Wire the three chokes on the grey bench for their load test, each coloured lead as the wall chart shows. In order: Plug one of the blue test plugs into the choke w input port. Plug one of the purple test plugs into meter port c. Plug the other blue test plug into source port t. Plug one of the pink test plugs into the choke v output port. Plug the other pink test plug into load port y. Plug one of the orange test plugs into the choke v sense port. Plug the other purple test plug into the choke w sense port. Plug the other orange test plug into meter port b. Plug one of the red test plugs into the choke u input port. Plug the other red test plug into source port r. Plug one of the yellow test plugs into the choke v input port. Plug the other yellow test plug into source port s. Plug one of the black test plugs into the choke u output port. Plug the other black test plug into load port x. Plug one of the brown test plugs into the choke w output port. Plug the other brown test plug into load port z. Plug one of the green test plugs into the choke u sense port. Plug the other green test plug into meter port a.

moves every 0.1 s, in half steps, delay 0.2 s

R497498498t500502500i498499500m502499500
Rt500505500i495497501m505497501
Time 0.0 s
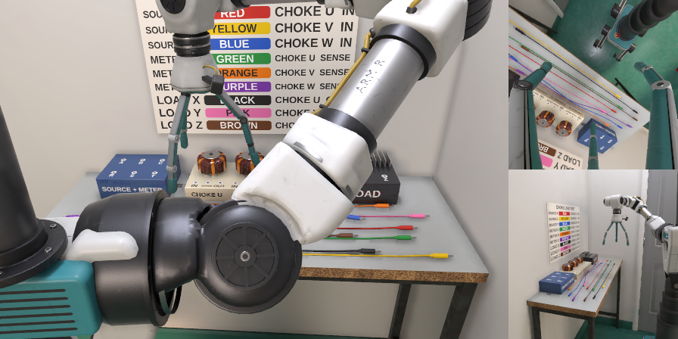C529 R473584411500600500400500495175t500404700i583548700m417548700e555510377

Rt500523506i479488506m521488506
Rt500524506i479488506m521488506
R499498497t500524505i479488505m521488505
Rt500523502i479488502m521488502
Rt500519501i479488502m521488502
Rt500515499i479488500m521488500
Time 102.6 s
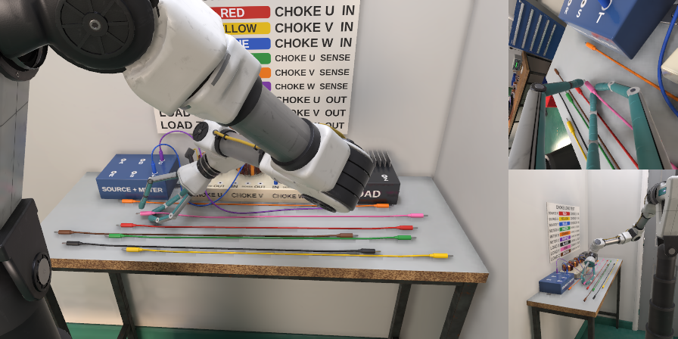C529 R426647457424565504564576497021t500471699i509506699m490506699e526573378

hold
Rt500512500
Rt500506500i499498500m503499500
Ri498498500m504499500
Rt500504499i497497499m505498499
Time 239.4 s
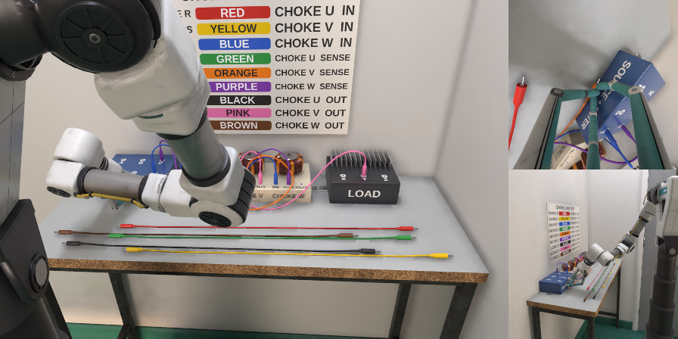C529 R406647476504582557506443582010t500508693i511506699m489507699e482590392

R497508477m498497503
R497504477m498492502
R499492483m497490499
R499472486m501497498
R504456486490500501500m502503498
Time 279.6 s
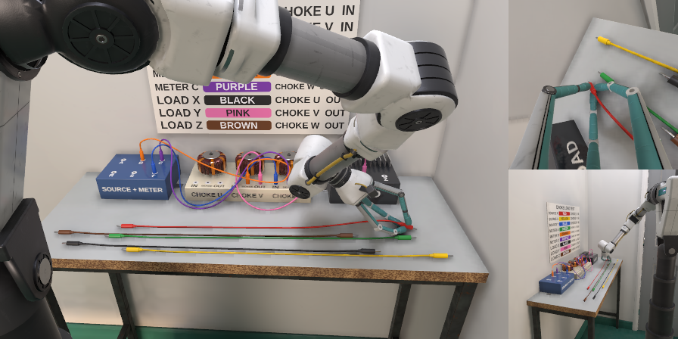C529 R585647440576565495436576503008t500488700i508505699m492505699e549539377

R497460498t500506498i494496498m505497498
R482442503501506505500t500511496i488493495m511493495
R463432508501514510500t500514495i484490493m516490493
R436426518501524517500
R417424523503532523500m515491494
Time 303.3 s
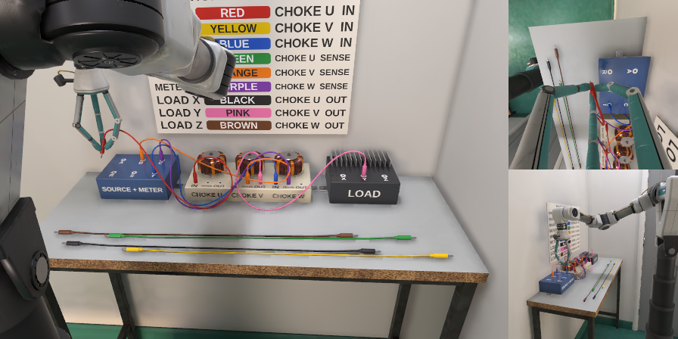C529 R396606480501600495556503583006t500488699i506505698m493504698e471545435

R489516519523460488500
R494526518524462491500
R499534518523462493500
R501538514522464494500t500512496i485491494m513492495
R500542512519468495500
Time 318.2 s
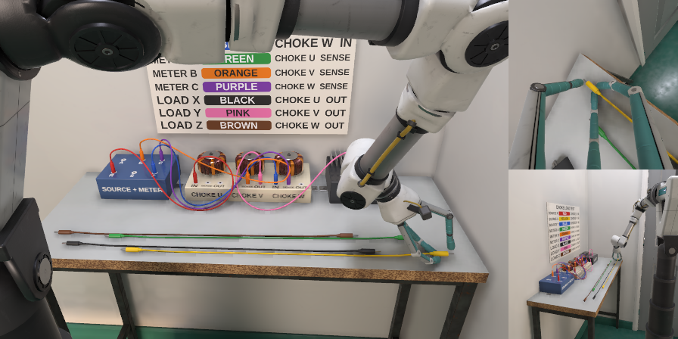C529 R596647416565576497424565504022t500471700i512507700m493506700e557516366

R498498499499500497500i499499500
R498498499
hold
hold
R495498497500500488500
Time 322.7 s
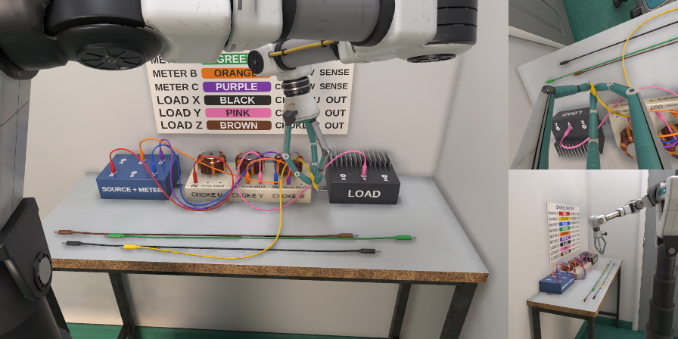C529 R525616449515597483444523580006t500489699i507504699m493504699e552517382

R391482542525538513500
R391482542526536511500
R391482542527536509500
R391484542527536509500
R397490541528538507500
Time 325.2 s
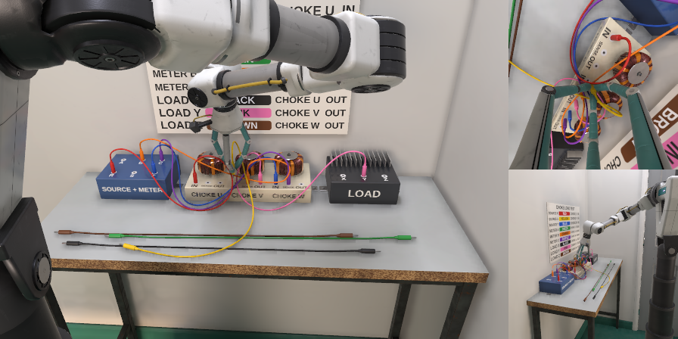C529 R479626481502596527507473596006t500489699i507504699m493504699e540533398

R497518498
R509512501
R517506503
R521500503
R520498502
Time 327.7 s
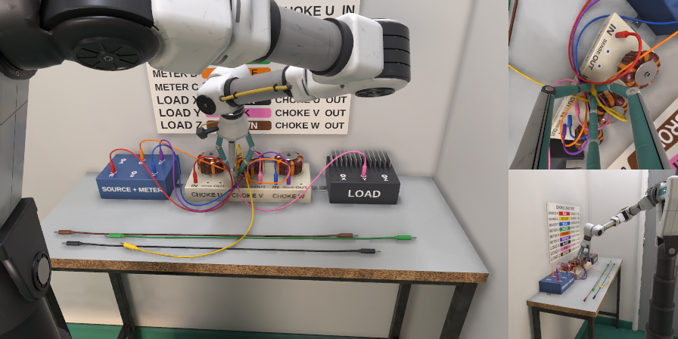C529 R482631482498596527507473596005t500490698i507505699m493505699e541534397

R498498496
R498490496
R495490497
R494490499
R495494497
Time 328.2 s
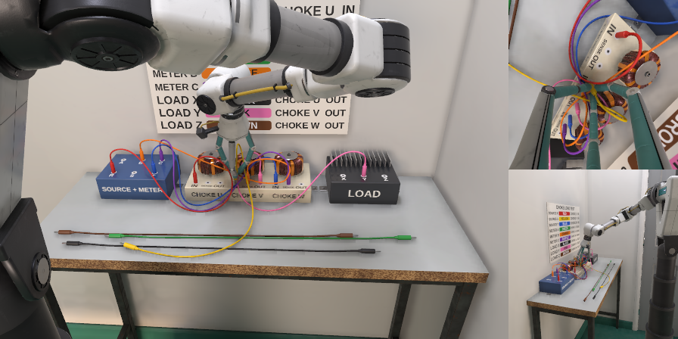C529 R482631481498596527507474596005t500490698i507505699m493505699e541534396

R495498497
R497504498
R497506498
R499508497
R499510497
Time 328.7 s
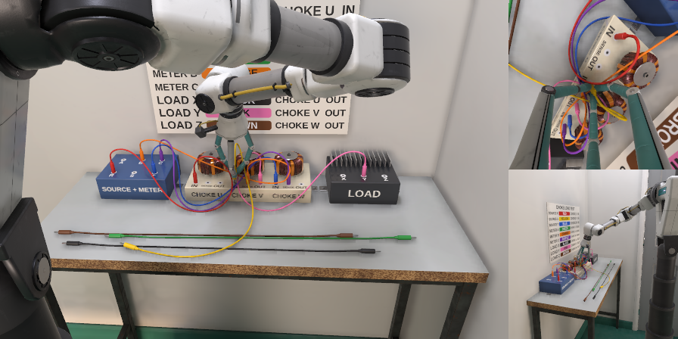C529 R481631481498596527507474596005t500489698i507505699m493505699e541534397

hold
hold
hold
R498500496
R498492496
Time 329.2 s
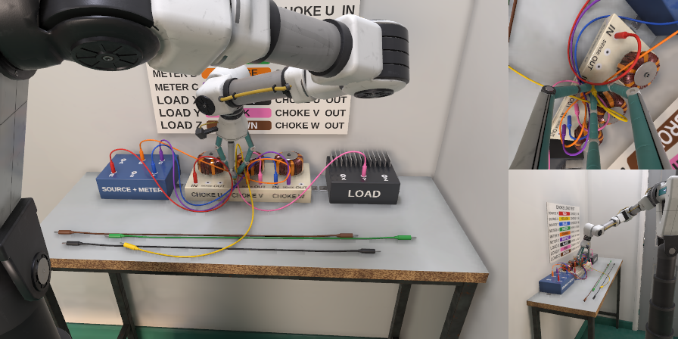C529 R481631482498596527507473596005t500490698i507505699m493505699e541535397

R499490497
R503492499
R503494499
R501498498
R499502497
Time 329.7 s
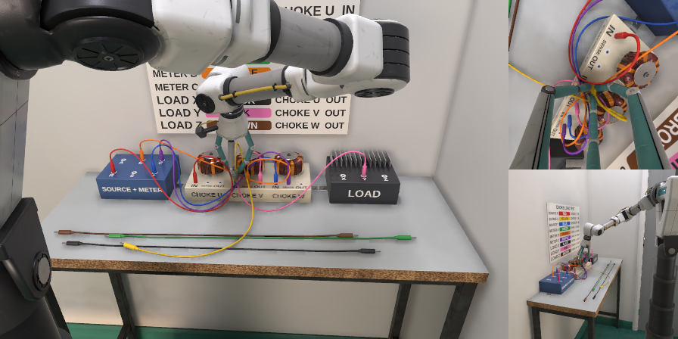C529 R481631482498596526507474596005t500489698i507505699m493505699e541534397

R499504497
R499508497
R498508499
R498508496
hold
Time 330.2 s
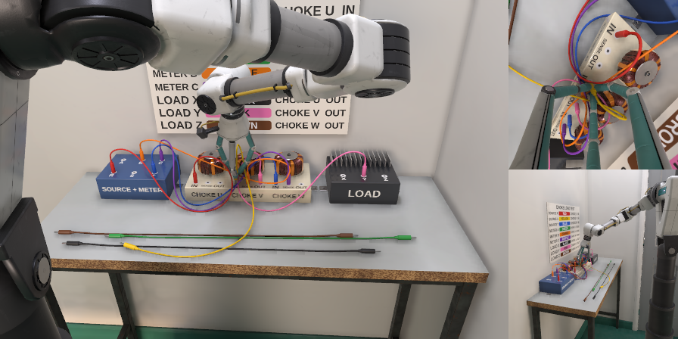C529 R482632482498596527507473596005t500490698i507505699m493505699e541535397

R498504496
hold
hold
R498508496t500516494i478487490m522486489
R497512493
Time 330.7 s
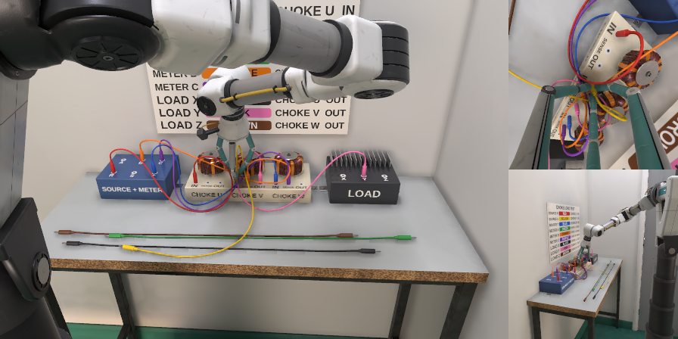C529 R482632482498596527507473596005t500490698i507505699m493505699e541535397

R497518493m523486489
R498520492
R498524492e499500502
R500524493e499500502
R500528493
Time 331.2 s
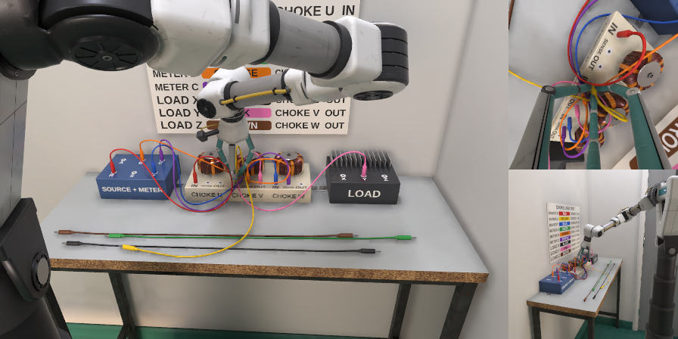C529 R482633482498596527507473596005t500490698i507506699m494505699e541535397

R500528493
hold
R500524496
hold
hold
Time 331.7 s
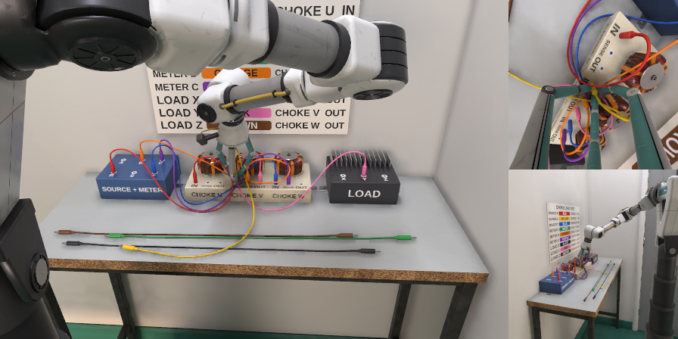C529 R481635481498596528507473596005t500491697i506507699m495507699e540535397

R500510496m520484490
R500504496t500509497i487489493m513488493
R500500496t500498501i500496498m499496498
R501496494t500491502i509502500m490502500
R501480494t500490502i510503501m488503501
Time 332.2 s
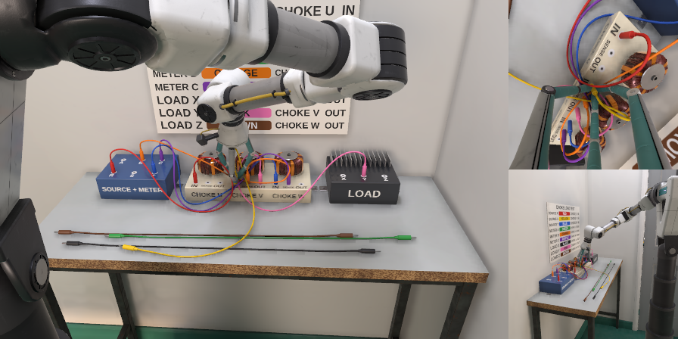C529 R481635481498596527507473596006t500491697i507507699m495507699e540535397

R500458493500504500500i510503501m488504501
R497434489497510501500i507502501m490503501
R494422483496518500500t500500501i501500500
R495418474493528500500t500501500m497500501
R493418465493536500500i498499500m500499501
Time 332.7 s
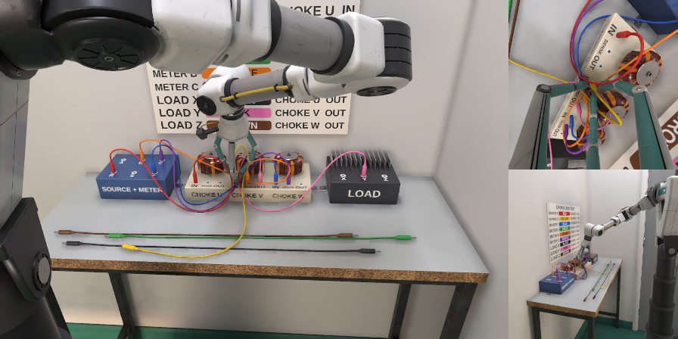C529 R482630481498596526509474596028t500480699i518510699m482510699e542533396

R487424460490542501500m503499500
R480436455489544503500i499500500m504499499
R467456450489544503500
R454476445489544503500
R443494440491546504500e483510520
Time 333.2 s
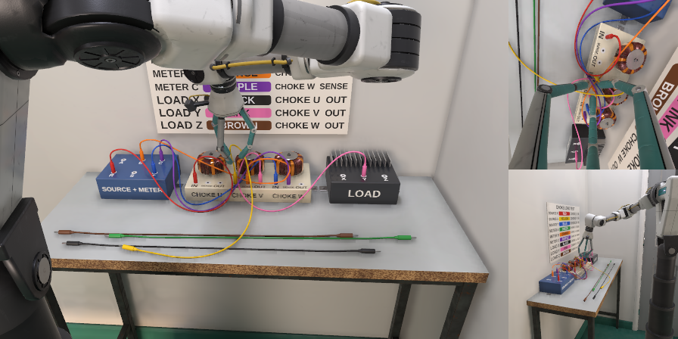C529 R480613473503598521535480592026t500481699i517509699m482510700e543529396

R436504439491546504500
R434508440490546506500
R434508440491546507500
R435508438491546507500
R436510436491546507500
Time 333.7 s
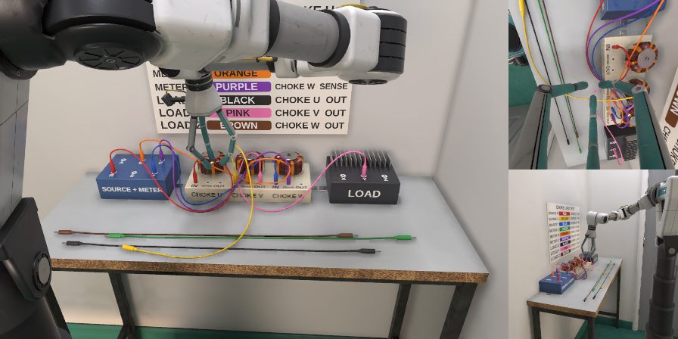C529 R469612460506599512564487575025t500481699i517510699m483510699e539531400

R434510435493544508500
R433510437493544508500
R436510436495544509500
R435510438494546510500e484524504
R436510436494546510500
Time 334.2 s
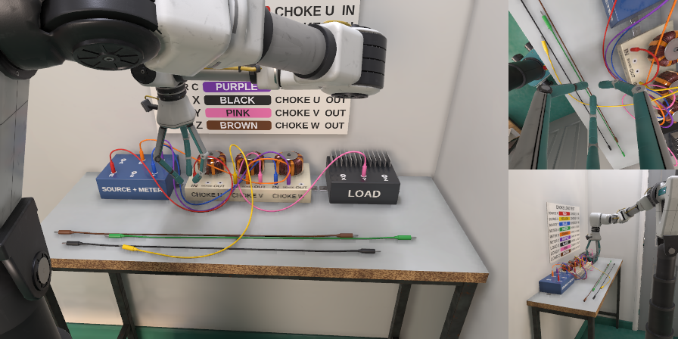C529 R453614445503600504588496547025t500481699i517510699m483510699e533540404

R436508439497544510500
R447510445498538508500
R456508457499530506500e484550484
R462508466499524506500e475588460
R464510467499524506500e455634427
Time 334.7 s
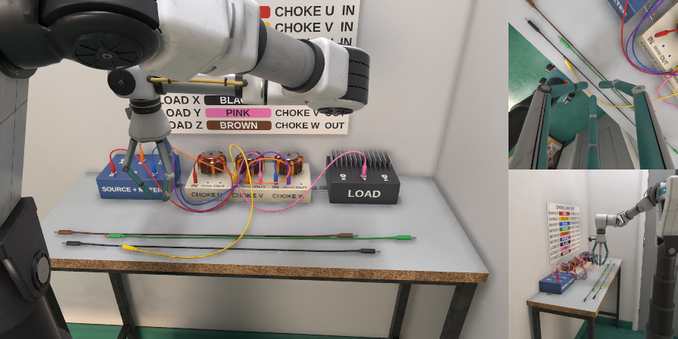C529 R441617434497600501598503518025t500481699i517510699m483510699e529545405

R462522466499530506500e432668392
R461536463498538508500e411672368
R460552465499542509500e405652359
R463562469500544507500e409622360
R467562473501540505500e420588376
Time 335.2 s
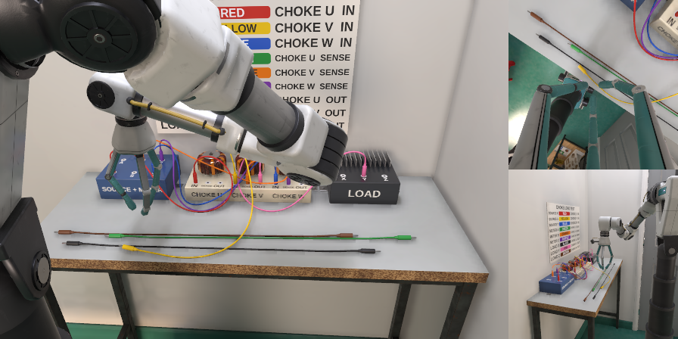C529 R432621426491600501600509497025t500481699i517510699m483510699e517574389

R473556479502534504500e434560396
R482536487503522502500e459534432
hold
hold
hold
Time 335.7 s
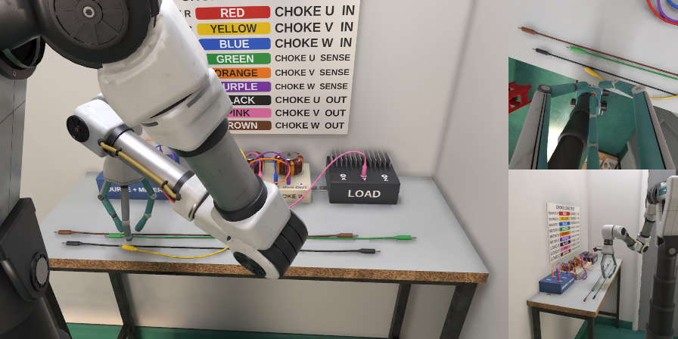C529 R425633421486599503594514469025t500481699i517510699m483510699e500593364

hold
Rt500490500i497498500m503498500
hold
Rt500492500
hold
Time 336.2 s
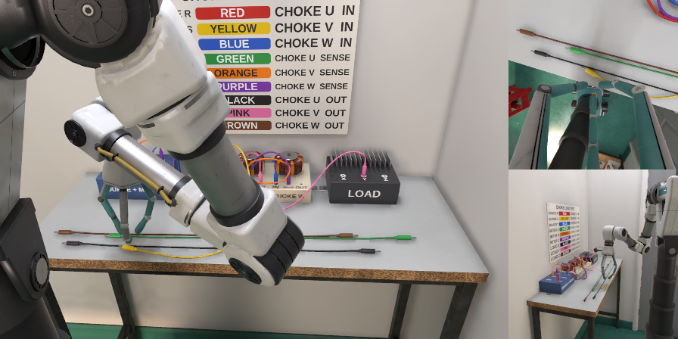C529 R425634421487599504594514468026t500479699i516509699m484509699e499594363

hold
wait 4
Rt500512500i498499500m502499500
hold
Rt500512500
Rt500506500
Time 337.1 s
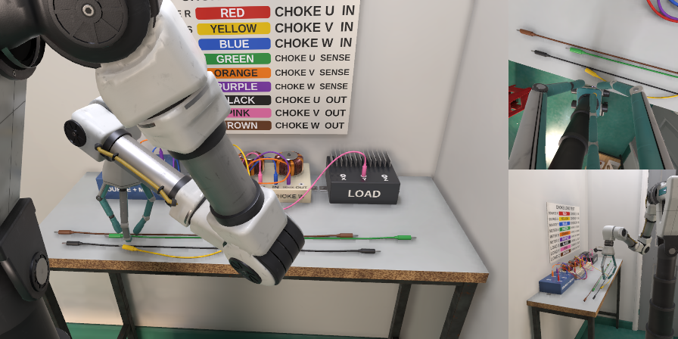C529 R425633421487599504594514468019t500481700i512507699m488507699e499594363

hold
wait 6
R499500497
hold
hold
hold
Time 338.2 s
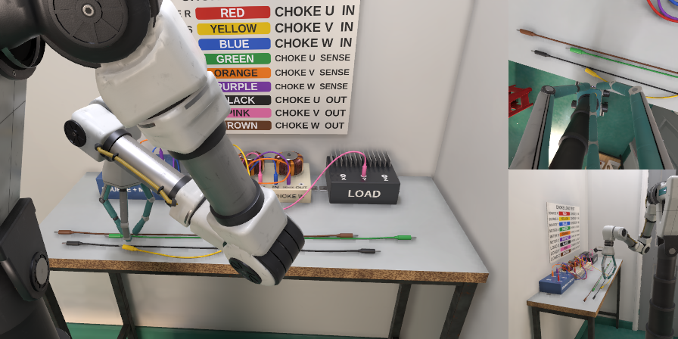C529 R425634421487599504594514468014t500487699i512507699m488507699e499594363

R493504500503488495500
R486512503506476490500
R483518506506466485500
R480520507507462484500
R481522505507460484500
R481522505510460483500
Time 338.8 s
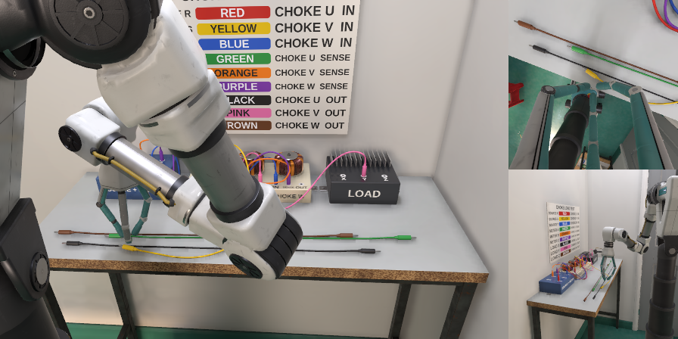C529 R423636422492600506598509482014t500487699i512507699m488507699e498593368

R481522505510460483500
R481524505509462485500e497490536
R484530507505470487500
R490536508505480491500
R494532506502490497500
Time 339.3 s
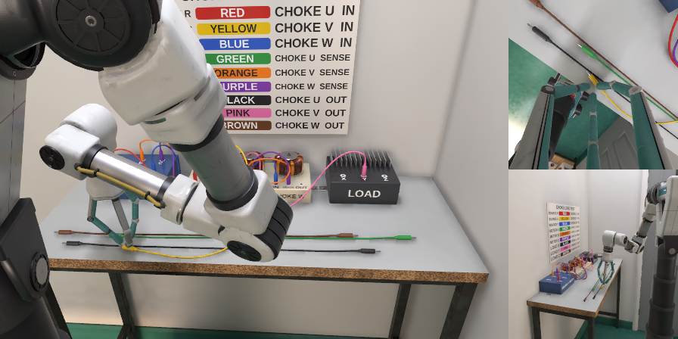C529 R420642424502599512599496513014t500487699i512507699m488507699e496592376

R497522505
R502512513
R505504519
R507500520
R503498514
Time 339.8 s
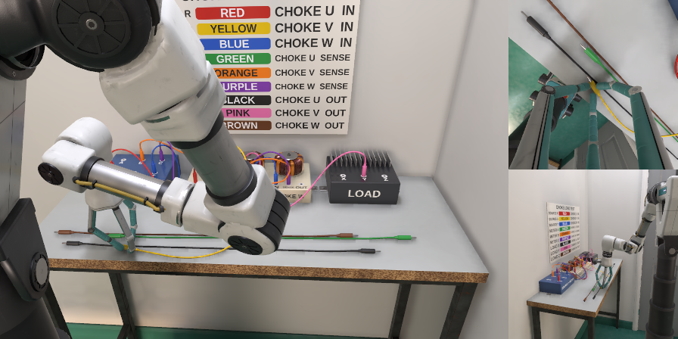C529 R419647426504599513598493519014t500487699i512507699m488507699e496592377

R499498497
R494498483
R491498476
R491498480
Ri499500500
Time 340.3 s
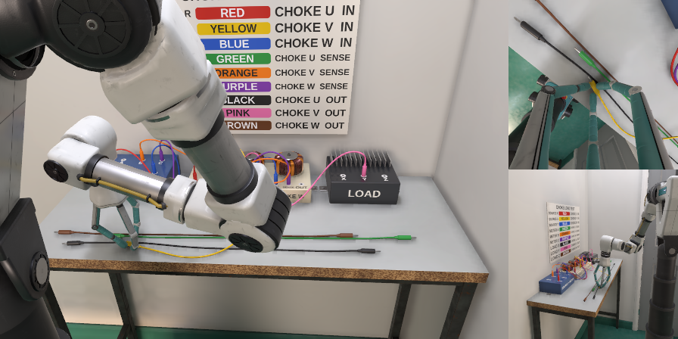C529 R420648428504599513598494519014t500487699i512507699m488507699e496592377

R497498493
hold
hold
hold
R498496499
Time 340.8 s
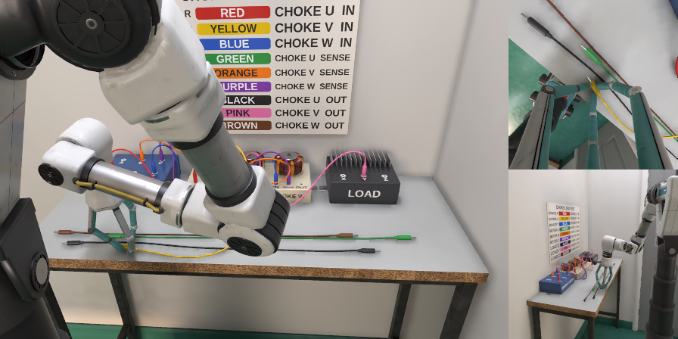C529 R419647426504599513598494519014t500487699i511507699m488507699e496592376

R499486497500502500500e506494506
R501472498499506502500e505494508
R504464498497512505500
R508462495496520507500
R510466492492528509500
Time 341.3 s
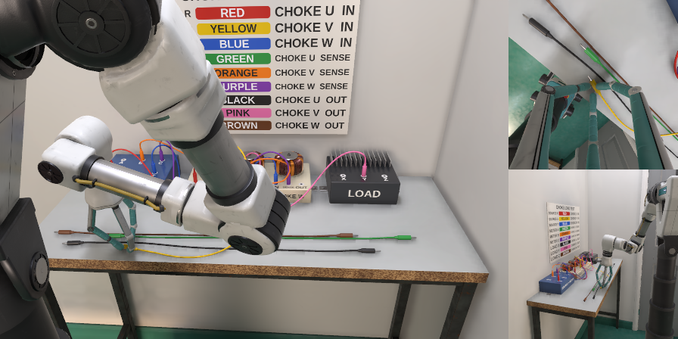C529 R419646426504599513598494518014t500487699i511507699m488507699e496592377

R512470491490534513500
R513474489491536515500
R515476490493538516500
R516476489494538515500e514504464
R515476490494536515500e513504466
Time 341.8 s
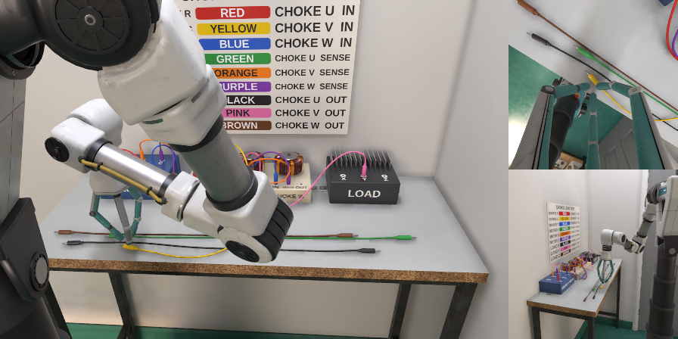C529 R421639425497600507600503497014t500487699i511507699m488507699e496593372

R512480491495532513500e512502468
R510484492496526511500
R506490494499516506500
hold
R499496497500502500500
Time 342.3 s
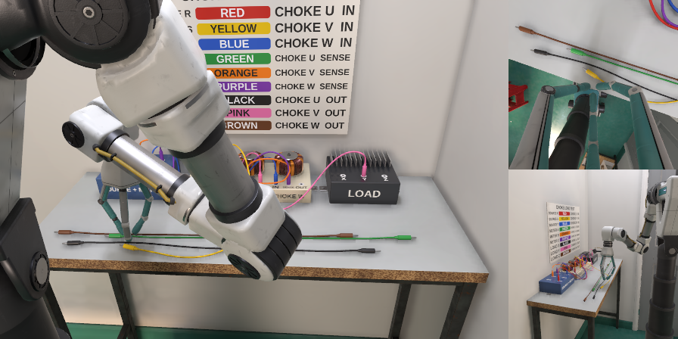C529 R424634423488599504595513471014t500487699i511507699m488507699e499594365

hold
hold
R497498498t500488500i502501500m499501500
hold
Rt500488500
Rt500494500
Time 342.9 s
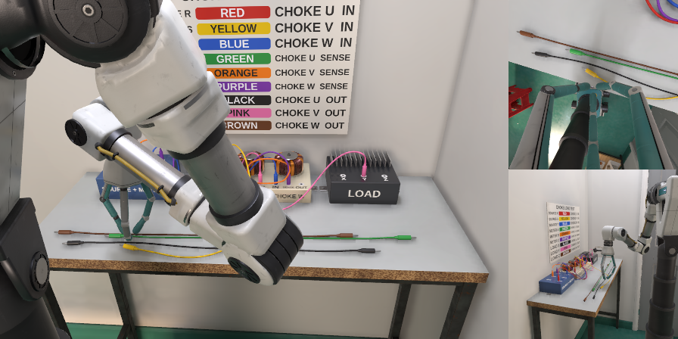C529 R425634422486599504594514468016t500484700i511507699m488507699e499594364

hold
hold
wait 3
R490520508499500495500
R483542520497500489500
R477558526495500488500
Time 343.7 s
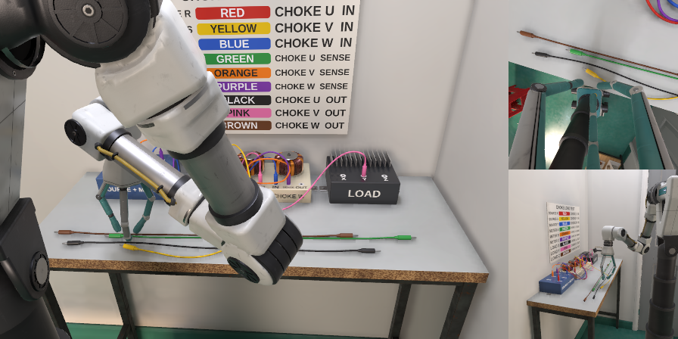C529 R424634422487599504594514468027t500471700i513508699m487507699e498594364

R478560524497500489500
R486548515
R492534505e488506493
R497520501e490508482
R499512497e487508478
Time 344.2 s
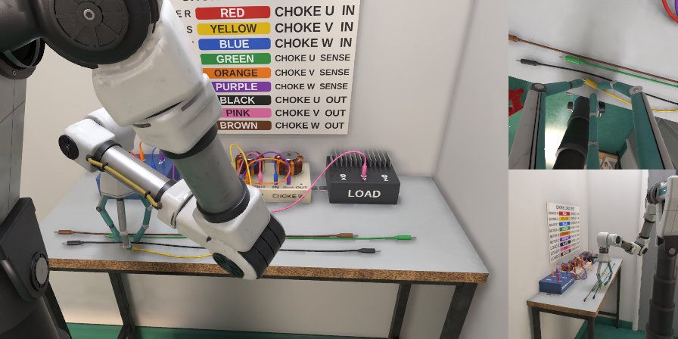C529 R421646427494600501595506468027t500471700i513508699m487508699e492596368

R499506497
hold
hold
Ri497498500m504498500
Rt500501499
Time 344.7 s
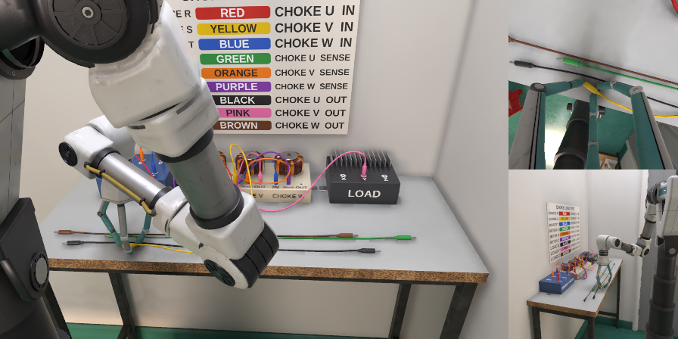C529 R421648427494600502595507468027t500471700i513508699m487508699e490597365

Rt500502499i497498500
Rt500502500
Rt500502501
Ri498499500
Rt500501502i497498500m501499501
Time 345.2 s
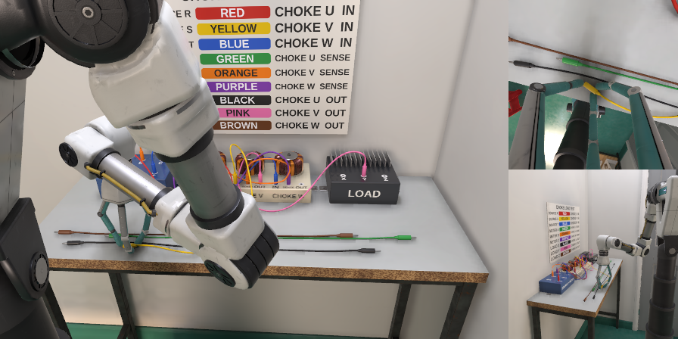C529 R421648427494600502595507468022t500471699i510506700m490506699e490597365

Rt500500501m502498501
Rt500499500i496497499
Rt500499499m503497499
Rt500499498i497497497m503498497
Rm504499496
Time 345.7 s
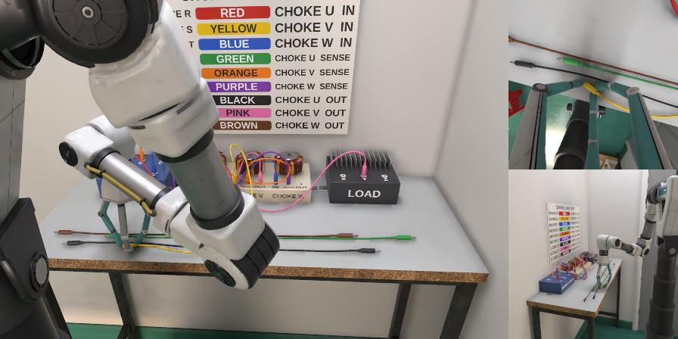C529 R421648427493600502594507468021t500471700i509505700m490505701e490597365

Rt500500498i498499497m503501496
hold
R499498497501500505500t500501502i501502502m499502503e502504480
R502496497505500515500t500502504i501503504m501501504e505506452
R506496494507500523500t500502502i499503503m503499503
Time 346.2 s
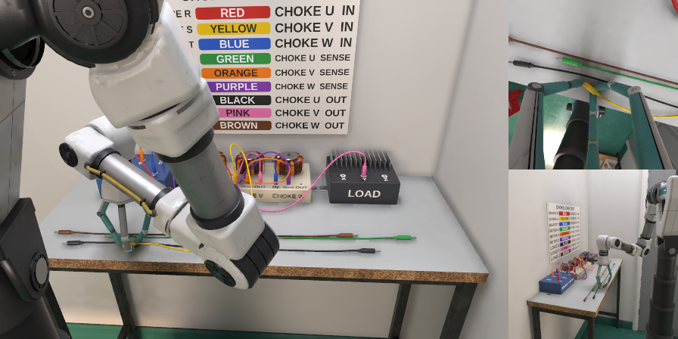C529 R421648427494600502595507468020t500470698i509504697m491505697e490597364

R506498494510500527500i500501501m501499501e522502427
R508500495511500528500t500500499i499500499m500498499e517502421
R508500495510500529500t500499499i499499498m498498498e516500423
R508500495510500529500t500499498i499498497m497498497e525492431
R508498495510500527500i499498497m498499497e535486442
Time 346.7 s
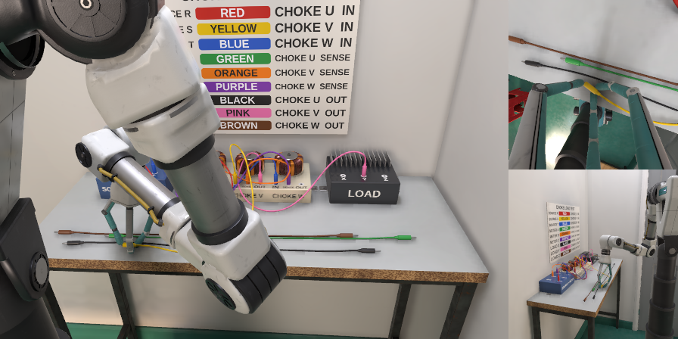C529 R422648427478597507592523469021t500472700i510506701m491506701e492598353

R507498497510500527500t500501500i501500500m500501500e539482446
R505498496508502521500t500500501
Ri501501502m502501502
hold
hold
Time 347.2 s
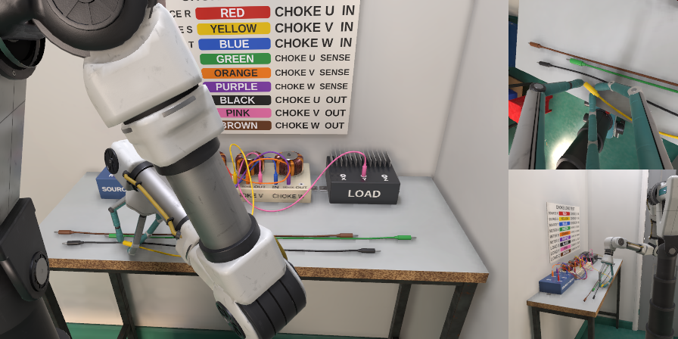C529 R422647427459590513585543471022t500471699i510505699m489505699e498596340

hold
R501500498505500515500
R504500498510498527500
R508502495511500532500
R508500495511500532500
